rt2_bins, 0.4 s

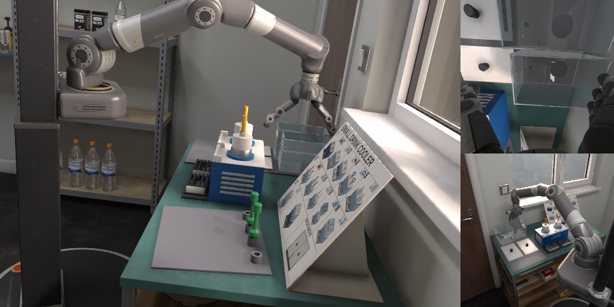R 740 -199 145, -1 1 -100, 91 -42 -2, 152, tips 0 -117 159, 30 114 162, 0 115 162, -30 115 162. Base. Camera -69 -1449 507, 39 87 -31, 92 -37 11

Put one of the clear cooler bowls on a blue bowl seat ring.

0 145 123 123 129 127 128 0 128 128 128 128 128 128 128 128 128 128 128 128 128 128 128
